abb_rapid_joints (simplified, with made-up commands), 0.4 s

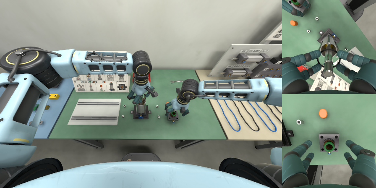R joints 99 55 -123 122 -100 65 -22, 382 -207 77, 0 0 -100, -2 -100 0, 83, tips 19 -50 131, 19 50 131, -19 50 131, -19 -50 131. L joints 95 18 -98 101 94 -83 36, 411 -2 185, 0 0 -100, -69 73 0, 32, tips 19 24 109, 19 -24 109, -19 -25 110, -19 25 110. Torso joints 780. Base. Head 0 54. Camera 127 -1 620, 58 0 -81, 0 -100 0
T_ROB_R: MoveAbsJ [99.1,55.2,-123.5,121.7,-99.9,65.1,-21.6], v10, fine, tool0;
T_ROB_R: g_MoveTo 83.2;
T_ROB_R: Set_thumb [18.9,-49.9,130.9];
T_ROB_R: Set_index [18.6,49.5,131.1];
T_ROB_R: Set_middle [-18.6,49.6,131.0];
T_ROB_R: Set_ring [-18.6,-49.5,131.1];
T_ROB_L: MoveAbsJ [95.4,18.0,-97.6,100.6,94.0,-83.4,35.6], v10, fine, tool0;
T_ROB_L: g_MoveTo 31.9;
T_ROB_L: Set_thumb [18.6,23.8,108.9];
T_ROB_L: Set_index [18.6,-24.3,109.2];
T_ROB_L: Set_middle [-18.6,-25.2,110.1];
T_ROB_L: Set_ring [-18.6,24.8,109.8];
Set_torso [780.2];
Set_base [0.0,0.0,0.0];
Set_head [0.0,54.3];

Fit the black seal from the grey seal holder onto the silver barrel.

T_ROB_R: g_MoveTo 83.7;
T_ROB_R: Set_thumb [18.9,-50.1,130.9];
T_ROB_R: Set_index [18.6,49.9,131.1];
T_ROB_R: Set_middle [-18.6,49.9,131.0];
T_ROB_R: Set_ring [-18.6,-49.9,131.1];
T_ROB_L: MoveAbsJ [94.2,17.9,-98.5,100.4,92.7,-82.3,35.6], v30, fine, tool0;
T_ROB_L: g_MoveTo 17.1;
T_ROB_L: Set_thumb [18.6,21.3,107.7];
T_ROB_L: Set_index [18.6,-18.9,106.4];
T_ROB_L: Set_middle [-18.6,-21.4,108.7];
T_ROB_L: Set_ring [-18.6,20.4,107.6];
Set_base [0.1,0.0,0.0];
